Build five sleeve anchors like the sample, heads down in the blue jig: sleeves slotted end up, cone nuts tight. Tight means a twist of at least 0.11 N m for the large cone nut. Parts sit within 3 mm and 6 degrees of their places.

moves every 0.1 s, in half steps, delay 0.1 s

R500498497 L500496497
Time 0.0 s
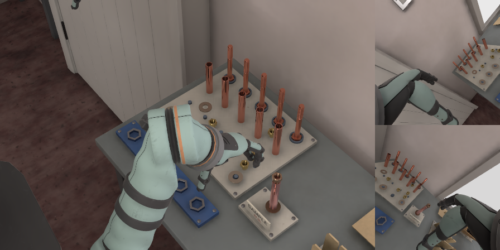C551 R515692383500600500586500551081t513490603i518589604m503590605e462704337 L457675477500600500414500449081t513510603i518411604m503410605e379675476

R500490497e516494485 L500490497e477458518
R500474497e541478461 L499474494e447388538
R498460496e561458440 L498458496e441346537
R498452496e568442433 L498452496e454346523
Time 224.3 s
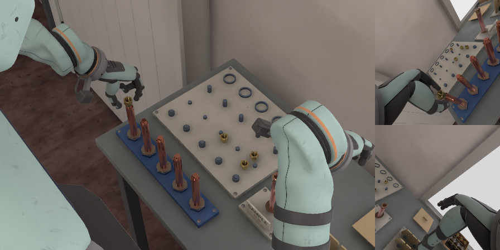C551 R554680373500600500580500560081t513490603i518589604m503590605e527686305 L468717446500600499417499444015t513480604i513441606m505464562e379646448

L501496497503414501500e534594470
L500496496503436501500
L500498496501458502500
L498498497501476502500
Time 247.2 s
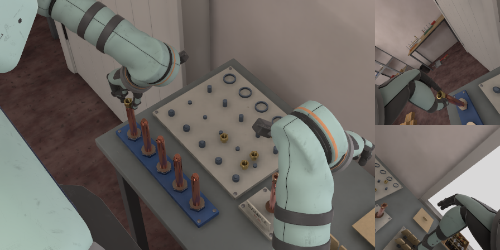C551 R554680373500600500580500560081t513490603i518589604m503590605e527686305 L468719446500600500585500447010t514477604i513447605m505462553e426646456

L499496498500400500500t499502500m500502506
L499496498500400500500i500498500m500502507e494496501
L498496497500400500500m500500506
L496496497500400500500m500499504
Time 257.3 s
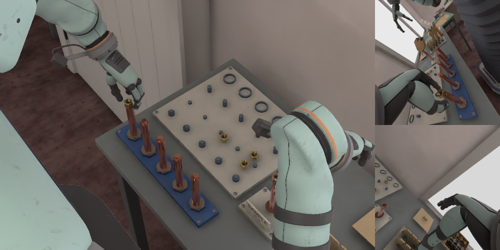C551 R554680373500600500580500560081t513490603i518589604m503590605e527687305 L467719447499600501412499547015t513480604i513441606m506464562e392630456

L500498496500454500500e495490498
L500498491500450500500e467528486
L499496494499444498500e451550477
L500496500502438499500
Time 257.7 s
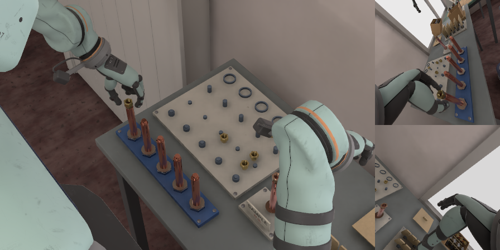C551 R554680373500600500580500560081t513490603i518589604m503590605e527686305 L468719446499600500401499513015t513480604i513441606m506464562e388629455

L500496500502430499500
L500496500502414499500
L503496501502400499500
L502496499502396499500
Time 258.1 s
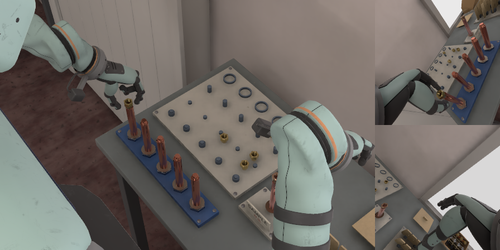C551 R554680373500600500580500560081t513490603i518589604m503590605e527686305 L467719446499600499409499460015t513480604i513441606m506464562e381643449

L499498498503406501500
L498498497503426501500
L500498496503450501500
L500498496501470502500
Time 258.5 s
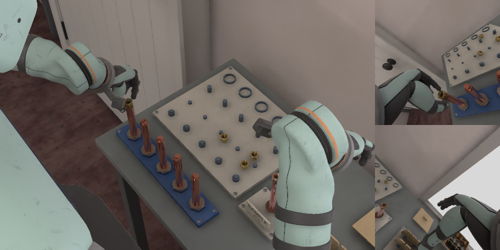C551 R554680373500600500580500560081t513490603i518589604m503590605e527686305 L468719446501600499455500411015t513480604i513441606m506464562e384663442

L500498496501486502500
hold
hold
L501496497t500499501i500503500
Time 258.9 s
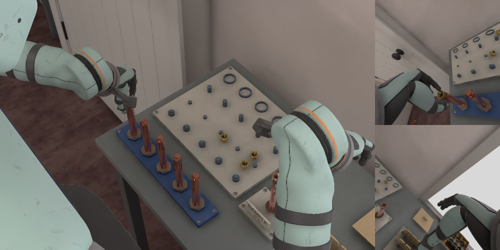C551 R554680373500600500580500560081t513490603i518589604m503590605e527686305 L468719446500600500468500405015t513480604i513441606m506464562e387668440

Lt500496501i500506500
L501496497500502500500t500496500
L499498498500504500500t500494500i500506500
L499498498500504500500t500494500i500506500
L499496498500504500500i500506500
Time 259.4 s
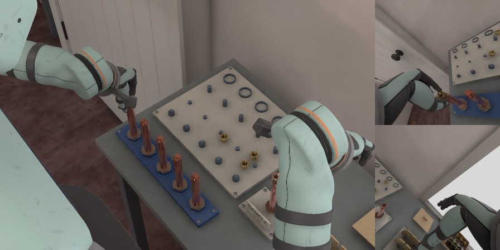C551 R554680373500600500580500560081t513490603i518589604m503590605e527686305 L468719446500600500467500406009t513477605i513447606m506464562e387668440

L499496498500508500500t500498499i500503499e499484510
L500498496500516500500t500493497i501508497m500500499
L500498496500532500500t501488496i502512495m500500497
L499496498500544500500t501486496i503514495
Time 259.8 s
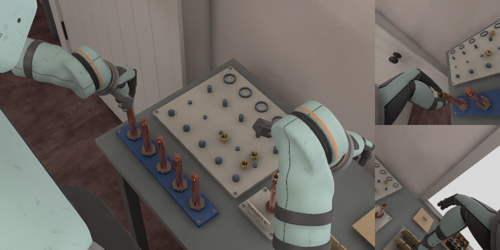C551 R554680373500600500580500560081t513490603i518589604m503590605e527686305 L468719446500600500460500408006t513475605i513449606m506464562e386665442

L499496498500546500500m500500497
L499496498500542500500i502513495m500500497
L499496498500536500500
L499496498500530500500t500487496m500500497
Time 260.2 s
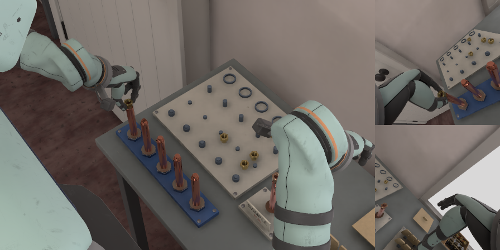C551 R554680373500600500580500560081t513490603i518589604m503590605e527686305 L468719446500600500433500426005t514474604i514450605m506463558e382655445

L498496497500518500500
hold
Lm500500498
hold
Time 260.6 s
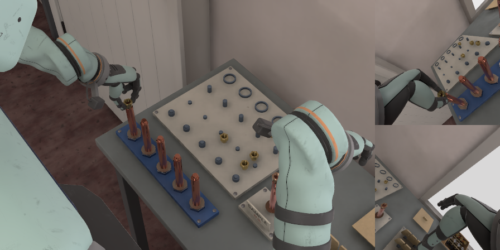C551 R554680373500600500580500560081t513490603i518589604m503590605e527686305 L468719446500600500423500437005t514474605i513450605m506463555e380651446

L501496497t499483494i503516494m500499498
L501496497500502500500t501475489i505525488
L499496498500506500500t501472487i506527486
L499496498500512500500t501472487i506528485
L501496497500518500500i506528485m500500499
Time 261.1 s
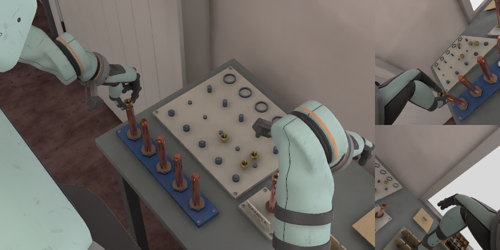C551 R554680373500600500580500560081t513490603i518589604m503590605e527686305 L468719446500600500421500439004t514473604i513450605m506462554e380650447

L501496497500522500500
L498496497500524500500
L498496497500526500500
L499496498500526500500
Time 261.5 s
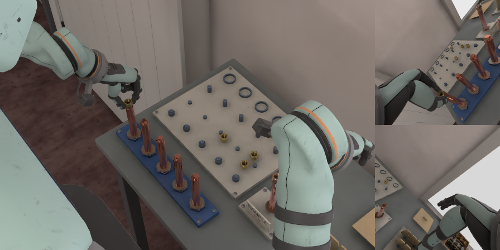C551 R554680373500600500580500560081t513490603i518589604m503590605e527686305 L468719446500600500412500453004t515473604i513450605m506462553e380646448

L499496498500526500500
L501496497500524500500
L500496496500522500500
L498496497500520500500t498473488
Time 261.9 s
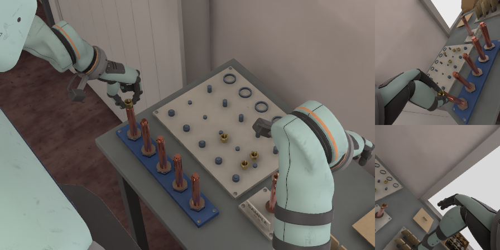C551 R554680373500600500580500560081t513490603i518589604m503590605e527686305 L468719446500600500404500471004t516473604i513450605m506462553e381641449

L499496498500516500500
L501496497500514500500
L500496496500512500500
L498496497500508500500
